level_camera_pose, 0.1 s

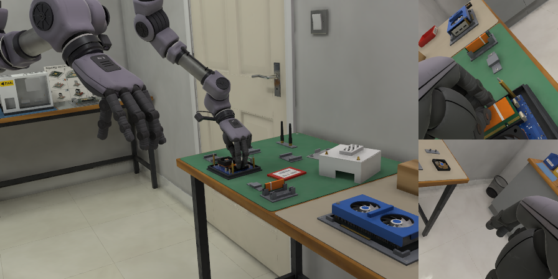R -144 173 694, 0 100 0, 85 0 -53, 96, tips 15 -12 123, 26 105 124, 5 106 125, -16 106 122, -40 102 103. L 55 441 1333, 3 100 -8, -54 8 84, 0, tips 14 -57 115, 22 -71 129, 5 -68 129, -12 -43 56, -28 -40 51. Base. Camera 475, -2 26 96, 100 7 0
R464543424500600500585500447096t500500500i500500500m500500500r500500500l500500500 L514610583503600492446508584000t500500500i500500500m500500500r500500500l500500500 B500500500

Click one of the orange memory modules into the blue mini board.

R464543423500600500585500447096 L513610583503600493446508584000t510469473i496550477m500542475
